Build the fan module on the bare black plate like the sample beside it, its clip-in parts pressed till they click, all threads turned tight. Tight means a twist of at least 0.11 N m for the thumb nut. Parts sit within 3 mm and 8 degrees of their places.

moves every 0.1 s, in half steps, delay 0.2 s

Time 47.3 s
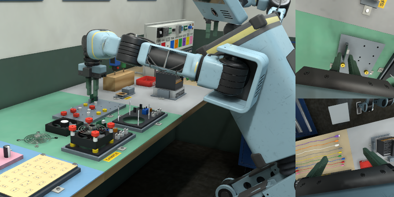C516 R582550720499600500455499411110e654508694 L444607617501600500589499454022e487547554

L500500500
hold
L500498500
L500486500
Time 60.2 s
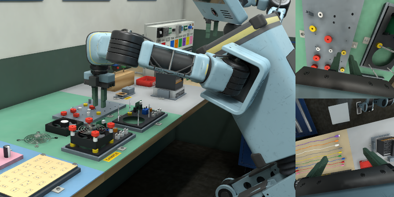C516 R582550720499600500455499411110e654508694 L456606580501600500588499453026e484539510

L500502500
hold
hold
hold
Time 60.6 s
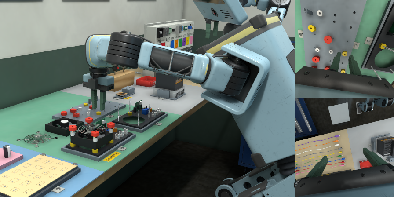C516 R582550720499600500455499411110e654508694 L456608580501600500588499453026e484539510

L500508500
L500516500
L500522500
L500522502
L500516502
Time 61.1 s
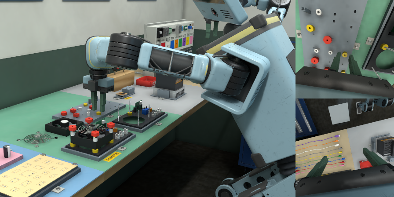C516 R582550720499600500455499411110e654508694 L456610580501600500588499453026e483541510

L500506500
hold
L500500500500500500474
L500500500
hold
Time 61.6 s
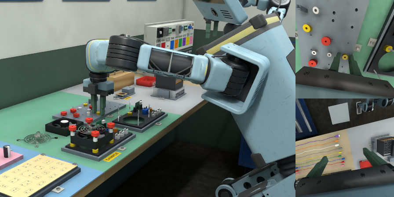C516 R582550720499600500455499411110e654508694 L456612580501600500588499453026e483542510

hold
L500498500
L500486500
L503472497
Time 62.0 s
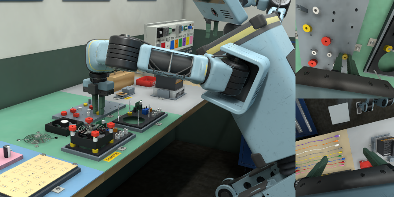C516 R582550720499600500455499411110e654508694 L456612580501600500588499453016e483542510

L519458484
L533448469
L549442453e524468438
L562442444
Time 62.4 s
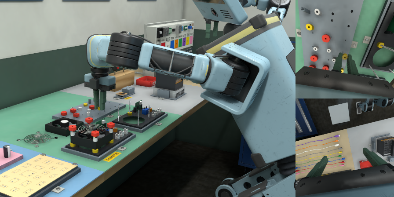C516 R582550720499600500455499411110e654508694 L459604577500600500588500453016e485538505

L567452441
L564466444500498498500e524512432
L546486458
L527502474
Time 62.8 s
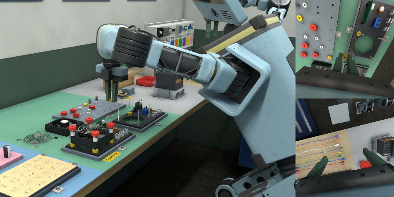C516 R582550720499600500455499411110e654508694 L473594565500600501589500453016e491535490

L513510489
L505510495
L500508498
L500504500
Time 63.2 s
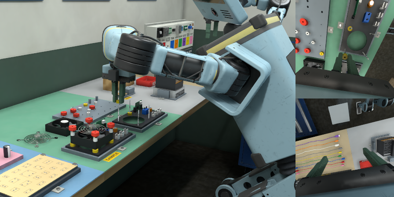C516 R582550720499600500455499411110e654508694 L477595561501600500589500454016e492537486

hold
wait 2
L498504500
L498510500
L500516500
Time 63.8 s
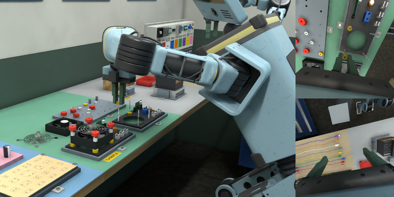C516 R582550720499600500455499411110e654508694 L477595561501600501589500454016e492538486

L500518498
L500514500
L500506500
hold
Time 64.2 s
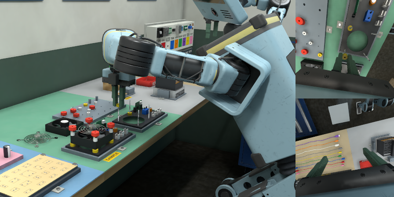C516 R582550720499600500455499411110e654508694 L477599561501600500589499454016e492539486

hold
L500512500
L500528500
L500542500
L500546500
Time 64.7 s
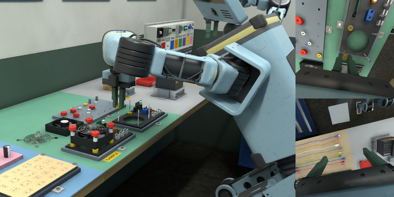C516 R582550720499600500455499411110e654508694 L477601561501600501589500454016e491540486

L500542500
L500534500
L500520500
L500508500
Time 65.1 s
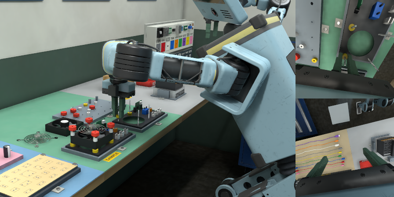C516 R582550720499600500455499411110e654508694 L477610561501600500589499454016e490544486

L500502500
hold
hold
L500502500500500500510
hold
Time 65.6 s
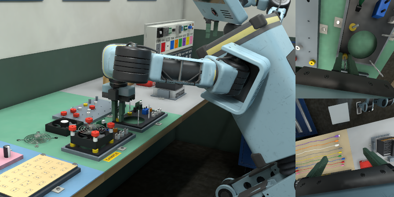C516 R582550720499600500455499411110e654508694 L477611561501600501589500454016e490544486

hold
hold
L500490500e501490502
L500474500e504480501
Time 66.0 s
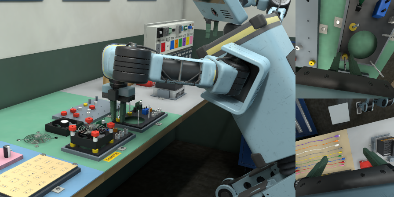C516 R582550720499600500455499411110e654508694 L477612561501600500589500454026e490544486

L500454500e504482499
L500436500e507478498
L492432500500506500500
L475440502498516500500
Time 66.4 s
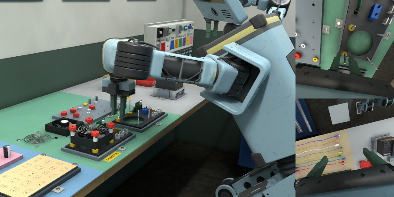C516 R582550720499600500455500411110e654508694 L477603561501600501589500454026e491540486

L448464503498534500500e492500515
L419498502500558500500e484520523
L404526502500574500500
L406544503500576500500
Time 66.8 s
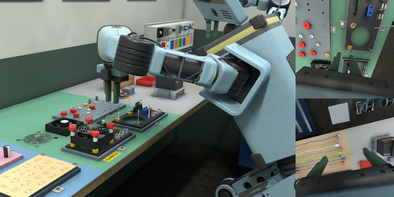C516 R582550720499600500455499411110e654508694 L466595561501600500574500433026e490540489

L425548502500564500500
L456542501500540502500
L479532501501520502500
L494524500
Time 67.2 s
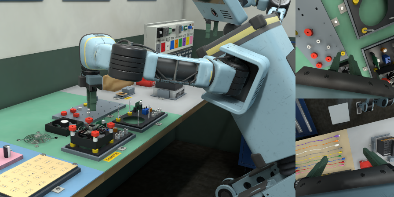C516 R582550720499600500455499411110e654508694 L450604562501600500538500407026e487545495

L498516500500502500500
L500510500
hold
hold
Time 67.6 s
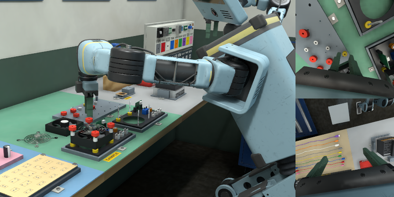C516 R582550720499600500455499411110e654508694 L450608562501600500535500406026e486547495

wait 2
L500508500
L500514500
L500520498
L500520500500500502500
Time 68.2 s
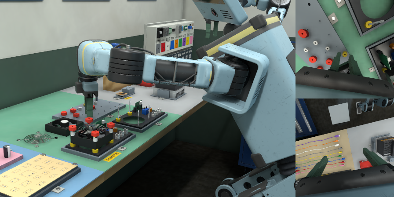C516 R582550720499600500455499411110e654508694 L450609562501600500535500406026e486548495

L500516500
L500508500500500500474
hold
hold
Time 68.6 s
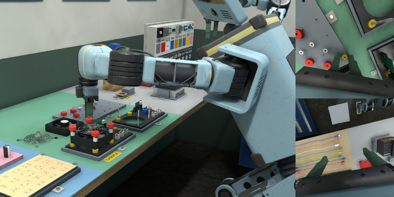C516 R582550720499600500455499411110e654508694 L450612562500600500535500406026e486549495

hold
L500496500
L500484500
L506468500
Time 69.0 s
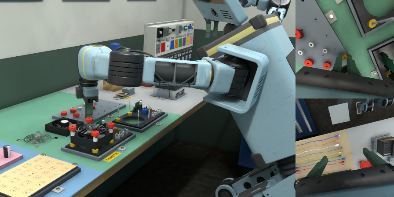C516 R582550720499600500455499411110e654508694 L450612561500600500535500406016e486549495

L528452495e511476482
L553440487e519468468
L581438481
L601444478
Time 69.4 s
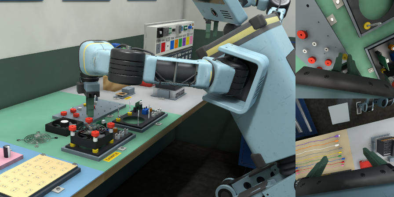C516 R582550720499600500455499411110e654509694 L454605561500600500535500406016e488544491

L611454477
L614466473
L612478475e527492459
L603490477
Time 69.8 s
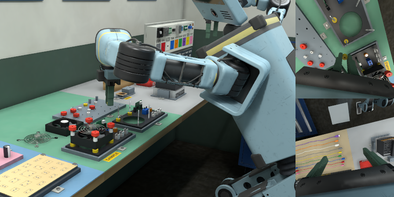C516 R582550720499600500455499411110e654509694 L475593556499600500535501406016e494542480

L574506486
L541518492
L517520496
L507516498
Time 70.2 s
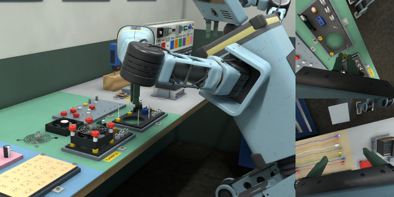C516 R583550720499600500455499411110e654508694 L494592552500600500535500406016e497542475

L502510500
hold
L500502500
hold
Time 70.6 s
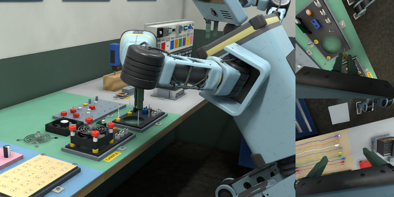C516 R582550720499600500455499411110e654508694 L495595551500600500535500406016e497543475

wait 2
L502502500
L502508500500498500500
L500516500
L500518500
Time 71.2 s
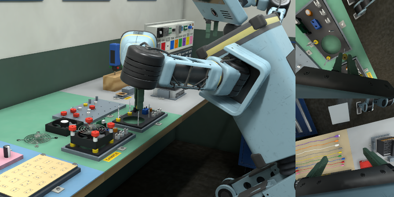C516 R582550720499600500455499411110e654508694 L495596551500600500535500406016e497544475

L500512500
hold
hold
hold
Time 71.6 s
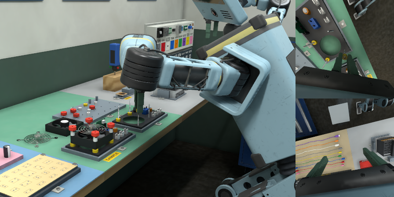C516 R582550720499600500455499411110e654508694 L495599551500600500535500406016e497545475

L500514500
L500528500
L500540500
L500546500e498510501
L500544500
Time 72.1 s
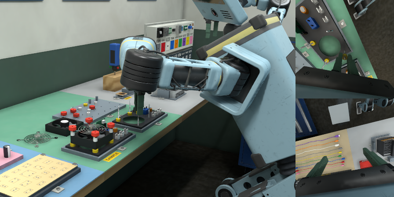C516 R582550720499600500455499411110e654508694 L495603551500600500535500406016e497547475

L500534500
L500520500
L500508500
hold
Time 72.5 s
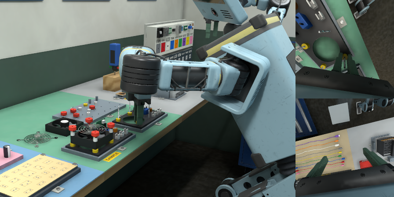C516 R582550720499600500455499411110e654508694 L495611551500600500535500407016e496549475

hold
L500500500500500500510
hold
hold
hold
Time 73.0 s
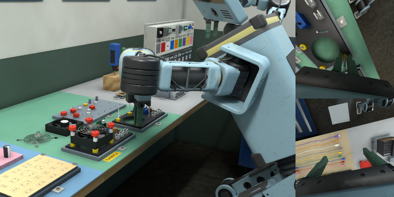C516 R582550720499600500455499411110e654508694 L495611551500600500536500407025e496549475

L500490500
L500472500
L500448500
L500430500
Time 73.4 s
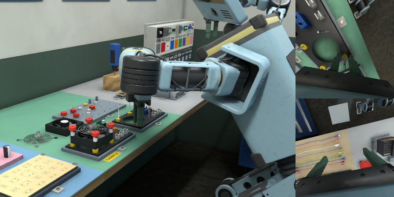C516 R582550720499600500455499411110e654508694 L495609551500600500535500406026e496548475

L489426512500498500500
L470438529500492500500e486466530
L445458552500482500500e474464555
L422480573500472500500e462474575
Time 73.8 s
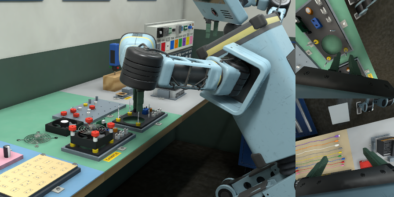C516 R582550720499600500455500411110e654508694 L492594554500600500538500407026e496542478

L408496586500468500500e458482592
L405508589500464500500e461490597
L405514589500462500500e466498601
L407520588500462502500e471504604
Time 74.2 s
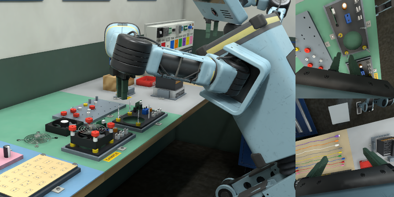C516 R582550720499600500455500411110e654508694 L474592571501600500558499418026e488538496

L407524588500462502500e478504610
L405528587501462502500
L411532583501466502500
L421538575501472502500
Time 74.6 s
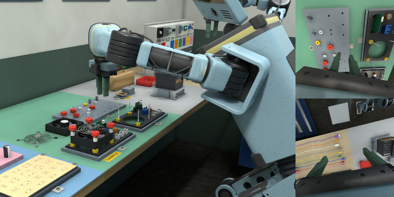C516 R582550720499600500455500411110e654508694 L454597590501600500578499438026e483539520

L435536562501478502500
L455534540500484502500
L474530520500490502500
L488524507
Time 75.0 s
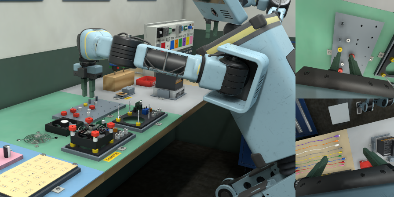C516 R582550720499600500455500411110e654508694 L440604603501600500588499452026e483546540

L493518502
hold
hold
hold
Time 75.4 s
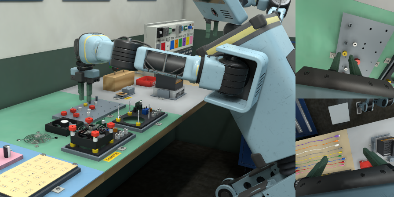C516 R582550720499600500455499411110e654508694 L439608604501600500589499454026e484548543

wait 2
L500508500
L502518500
L502524500
L500522500
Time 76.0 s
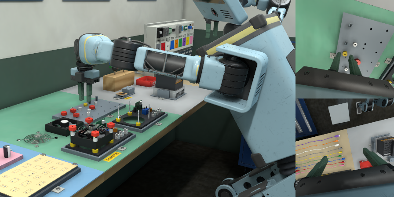C516 R582550720499600500455499411110e654508694 L439609604501600500589499454026e483549543

L498514500
L500506500500500500474
hold
L500500500
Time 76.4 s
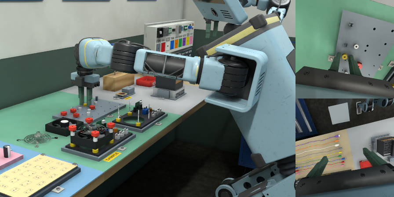C516 R582550720499600500455499411110e654508694 L439612604501600500589499454026e483551543

hold
L500498500
L502486499
L509472496
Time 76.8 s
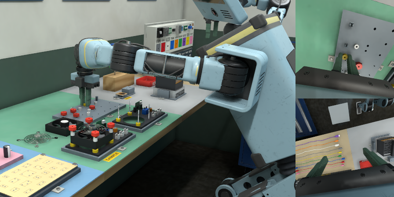C516 R582550720499600500455499411110e654508694 L439612604501600500589499454016e483551543

L533462484
L560460468
L580458454e498454411
L594460448
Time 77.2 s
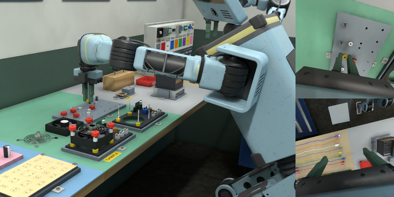C516 R582550720499600500455499411110e654508694 L446605601500600500589500454016e482545534

L603464446
L605468446
L605470444
L605474444e518476430
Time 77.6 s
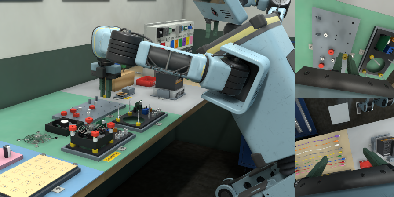C516 R582550720499600500455499411110e654508694 L467597590500600500589500454016e483538515

L607478443
L607482445
L600488447
L590496453e515492456
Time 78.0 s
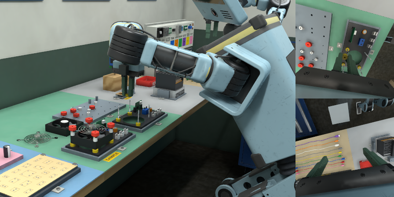C516 R582550720499600500455499411110e654508694 L489592578500600500589500454016e487534501

L565506465e511494472
L538514481
L518516492
L507514498
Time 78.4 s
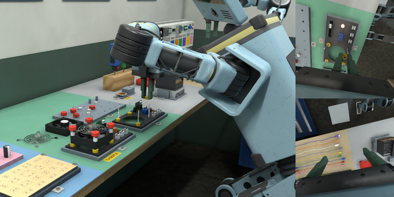C516 R582550720499600500455499411110e654508694 L503593570500600500589500454016e489533495

L502510499
hold
hold
hold
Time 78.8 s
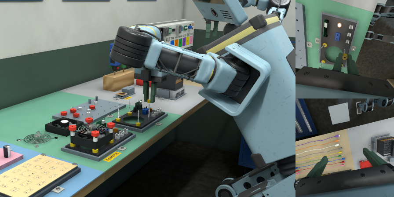C516 R582550720499600500455499411110e654508694 L504595570501600500589499454016e489534495

hold
L500504500
L500508500
L500514500
L500518500
L500514500
